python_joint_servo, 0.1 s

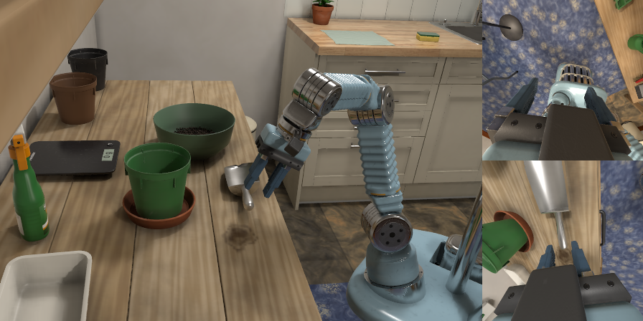R joints 52 -4 58 79 -35 84 138, 458 -370 927, 33 -29 -90, -59 67 -44, 35. L joints -22 11 3 63 -20 113 18, 424 203 943, 0 0 -100, 0 -100 0, 94. Torso joints 248. Camera 1144 68 1420, -72 -51 -47, -60 80 5
right.servo_j([0.908, -0.064, 1.005, 1.381, -0.607, 1.471, 2.406])
right.gripper.move(0.035)
left.servo_j([-0.386, 0.199, 0.053, 1.094, -0.357, 1.978, 0.317])
left.gripper.move(0.094)
torso.move(0.248)

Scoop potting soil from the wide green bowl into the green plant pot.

right.servo_j([0.910, -0.066, 0.998, 1.391, -0.603, 1.458, 2.404])
left.servo_j([-0.385, 0.200, 0.053, 1.093, -0.357, 1.979, 0.317])
